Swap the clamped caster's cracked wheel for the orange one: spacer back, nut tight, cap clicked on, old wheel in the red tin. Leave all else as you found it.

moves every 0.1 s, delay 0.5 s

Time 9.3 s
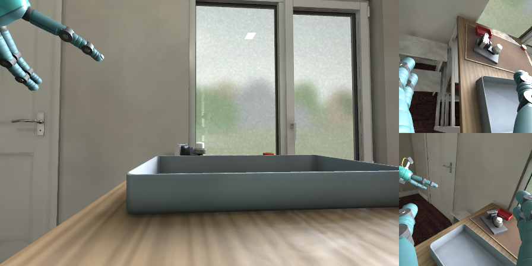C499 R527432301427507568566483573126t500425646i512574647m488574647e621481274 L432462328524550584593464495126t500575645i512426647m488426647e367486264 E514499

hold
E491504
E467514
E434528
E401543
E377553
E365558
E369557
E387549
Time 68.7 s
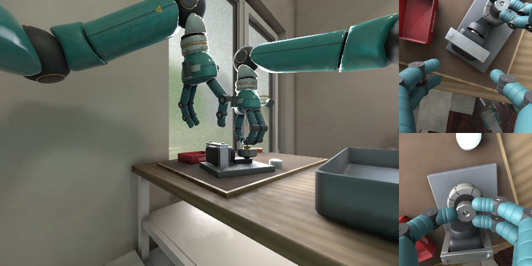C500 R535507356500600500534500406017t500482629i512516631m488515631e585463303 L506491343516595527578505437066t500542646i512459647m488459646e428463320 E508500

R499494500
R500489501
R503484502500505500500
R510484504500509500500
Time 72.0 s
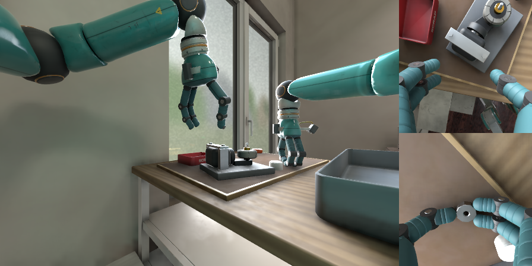C500 R574525372500600500488500401021t500480629i512518631m488518631e594472300 L505492343516595527578505437066t500542646i512459646m488459646e427463320 E508500

hold
R500499500i500500499
R500490500
R500479500500499500500t500506501i500495500m500495500
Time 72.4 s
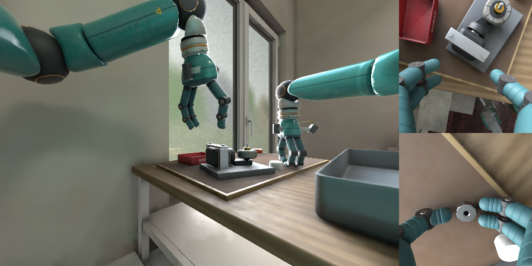C500 R574525372500600500488500401032t500475629i512524631m488523631e594472300 L505492343516595527578505437066t500542646i512459647m488459646e427463320 E508500

R500467500500495500500t500505500
R499459499500491500500t500504500i500495500m500495500e496476500
R491456496500488500500t500499500i500499500m500499500
R482460492500486499500t500501499i500498499m500498499
R468475487500486499500t500499500i500499500m500499500
R457493483500487500500t500502499i500497499m500497499
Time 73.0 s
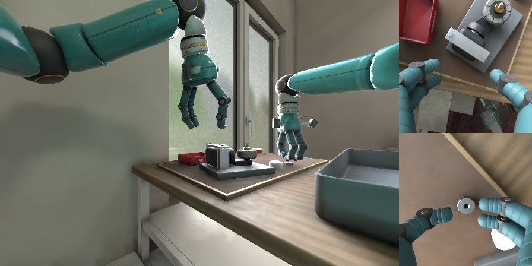C500 R574518372500600500489500401027t500477630i512522631m488521631e594470300 L505492343516595527578505437066t500542646i512459646m488459646e427463320 E508500

R452502481500488500500t500502500i500499500m500500501
R452504481500489500500t500503499i500498499m500498499e492502504
R455503482499489500500t500501500i500500501m500501500e488499504
R460503484499490500500t500500501
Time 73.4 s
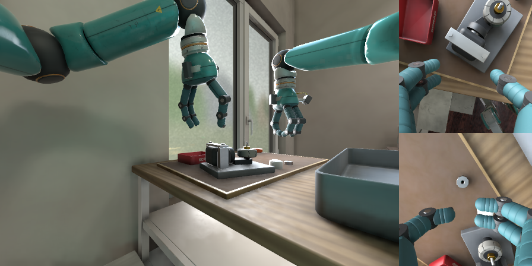C500 R568500370500600501508501400022t500479629i512519630m488518631e591460300 L505491343516595527578505437066t500542646i512459646m488459646e428463320 E508500

R469502488500493501500
R479503492500495501500
R489500496
R496500499
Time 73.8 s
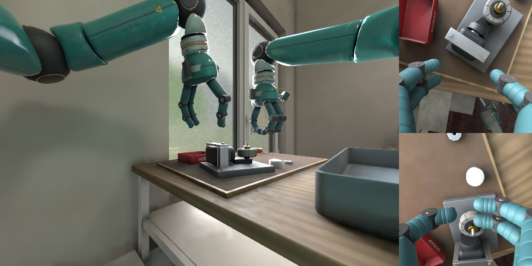C500 R548500362501600501526501403019t500481629i512517630m488517630e589459301 L505491344516595526578505437066t500542646i512459647m488459646e428462320 E508500

hold
hold
R501506500
R502513499
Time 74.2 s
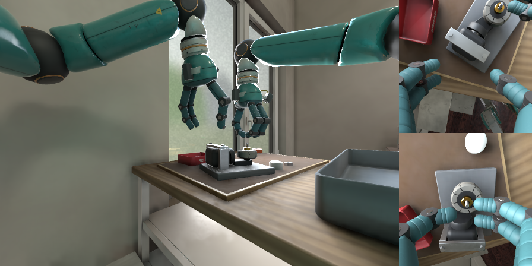C500 R535502357500600501535501407020t500481630i512518631m488518630e585461303 L505492344516595527578505437066t500542646i512459646m488459646e427463320 E508500

R502518499
R501519500
R501516500
R500512500
hold
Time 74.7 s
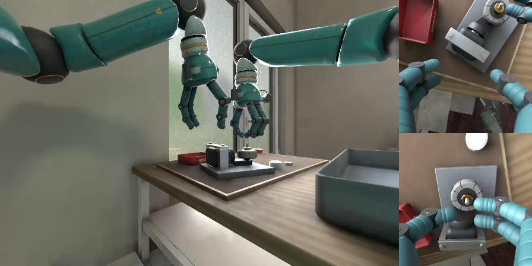C500 R535503357500600501535501406020t500481630i512518631m488518630e585462303 L505492343516595527578505437066t500542646i512459646m488459646e427463320 E508500

R500504500
Rt500504500i500496500m500496500
Rt500505500i500495500
Rm500496500
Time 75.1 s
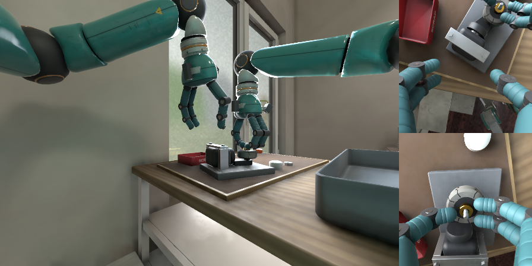C500 R536511356500600501535501406020t500481630i512518631m488518630e586466303 L505492343516595527578505437066t500542646i512459647m488459646e427463320 E508500

Rt500498501i500496501m500496501
Ri500496501m500496501
Ri500496501m500496501
Rt500499500i500500501m500496500
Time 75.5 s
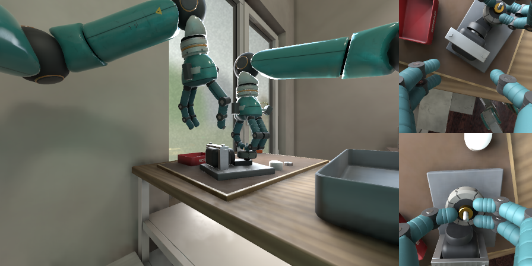C500 R536511357500600501535501406016t500483629i512516630m488516630e586466303 L505492343516595527578505437066t500542646i512459646m488459646e427463320 E508500

Ri500501500m500495500
Rt500502500i500499500m500501500
Rm500501500
hold
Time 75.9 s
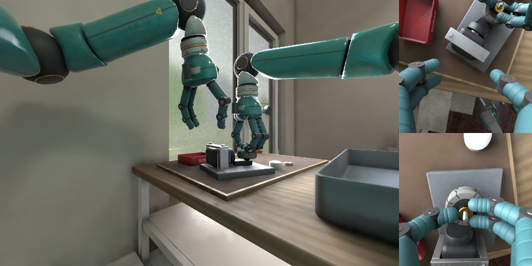C500 R536511356500600501535501406011t500483629i512511630m488511630e586466303 L505492343516595527578505437066t500542646i512459647m488459646e427463320 E508500

Rm500499500
hold
hold
R500499500
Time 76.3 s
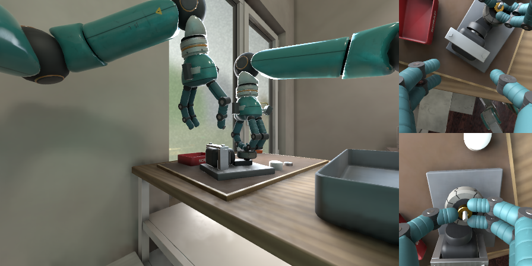C500 R536511356500600501535501406010t500483629i512510630m488510630e586466303 L505492343516595527578505437066t500542646i512459646m488459646e427463320 E508500

R500494500
R500490500
R500487500t500502499i500498499
R500486500
R501485499501500500500 L501500501500501500500
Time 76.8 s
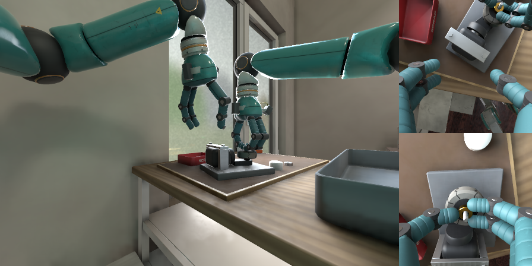C500 R536511356500600501535501406010t500484629i512510630m488510630e586466303 L505492343516595527578505437066t500542646i512459646m488459646e427463320 E508500

R508482495504500499500 L508500503499503501500
R517478489507500499500e524487490 L517501506498506501500
R530482480508500499500e541490481 L528501510498509501500
R540488473509500499500e550494474 L535501514497511501500
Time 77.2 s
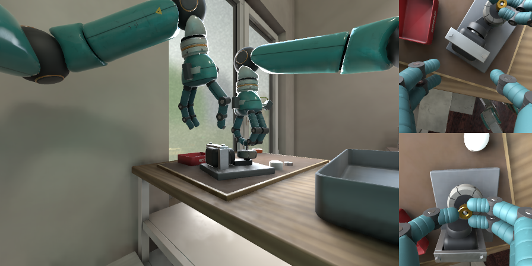C500 R536507356500600501535501406009t500484630i512510631m488510630e586465303 L505492343516595527578505437066t500542646i512459647m488459646e427463320 E508500

R545491471509500499500e554498467 L540501516497514502500
R545489471509500500500e551496463 L542500517497515501500
R542492471508500499500e544496461 L538505516497513501500
R537491474507500499500 L533504514498511500500
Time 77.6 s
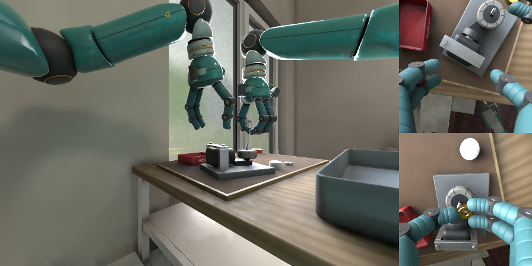C500 R541498353501600508535507407009t500484629i512510631m488510630e591461301 L510492346516596524574504433066t500542646i512459646m488459646e431463321 E508500

R529495480505500499500 L521509509499508500500
R521495487504500500500 L510511505
R510498493 L503508502500501500500
hold
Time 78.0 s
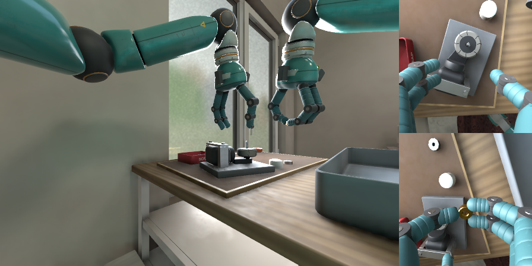C500 R560493341502597523535520409009t500484629i512510631m488510630e613458287 L527492353518597515558502419066t500542646i512459646m488459646e448462322 E508500

R500500500
hold
L500501500
L498507502
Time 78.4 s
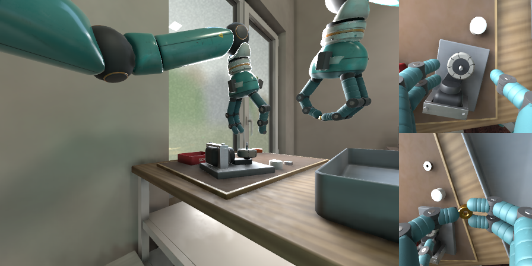C500 R571491334503595531535528411009t500484629i512510631m488510630e626456273 L535496356519598512551501414066t500542646i512459646m488459646e459462321 E508500

L497514503500500499500
L496521503
L497525503
L498522502
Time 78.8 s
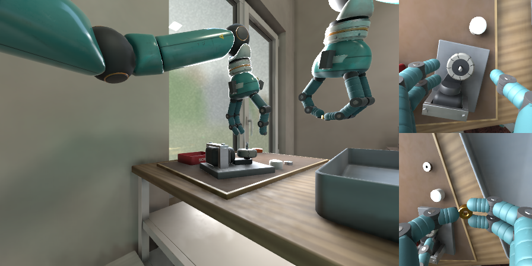C500 R572491333503595530536527411009t500484629i512510631m488510630e627456272 L535496356519597512550501414066t500542646i512459646m488459646e460462321 E508500

L499517501
L500509500
hold
hold
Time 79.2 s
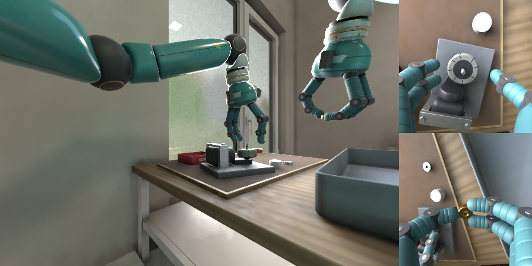C500 R572491333503595530536527411009t500484629i512510631m488510630e627456272 L534503357520597512550500414066t500542646i512459646m488459646e458466322 E508500

hold
L500502500500499500500t500495500i500505500m500505500
L500504500
Lt500495500i500505500m500505500
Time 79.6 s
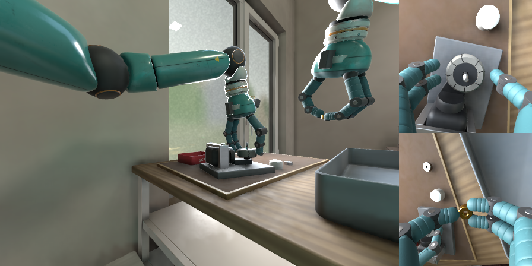C500 R572491333503595530536527411009t500484629i512510631m488510630e627456272 L534509358520597512550500414066t500542646i512459646m488459646e456470322 E508500

Lt500495500i500505500m500505500
Lt500495500i500505500m500505500
Lt500495500i500505500m500505500
Lt500495500i500505500m500505500
Lt500499500i500505500m500505500
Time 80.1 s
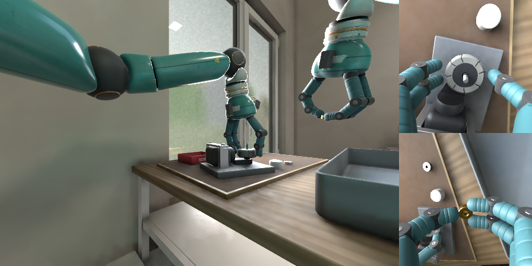C500 R572491333503595530536527411009t500484629i512510631m488510630e627456272 L534510358520597512551500414059t500538646i512462647m488463646e456470322 E508500

Lt500499500i500501500m500501500
L500499500t500493498i500503499m500503499
L500493500t500487497i500506499m500507499
L499487500t500485496i500510498m500510498
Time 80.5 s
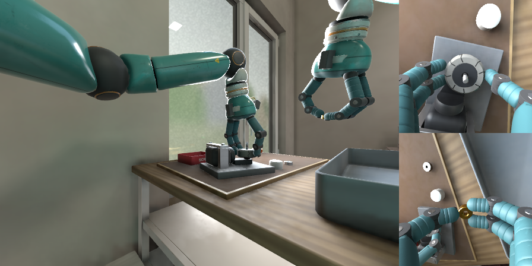C500 R572491333503595530536527411009t500484629i512510631m488510630e627456272 L534510358520597512551500414048t500533646i512468647m488468647e456470322 E508500

L499484500
L499484501t500486497i500511498m500511498
L500483500
L499483500499499501500i500510498
L499482501499493501500
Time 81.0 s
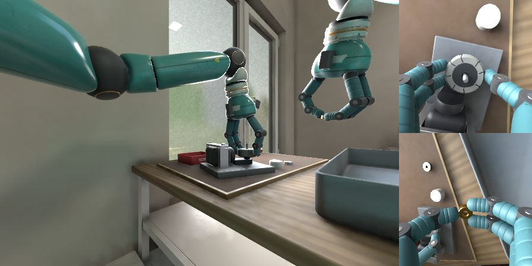C500 R572491333503595530536527411009t500484629i512510631m488510630e627456272 L534509357520597512551500414046t500532645i512469647m488469647e456470322 E508500

L498482502498486501500
L492484506497478502500
L485487512497472503500
L477493518497468503500
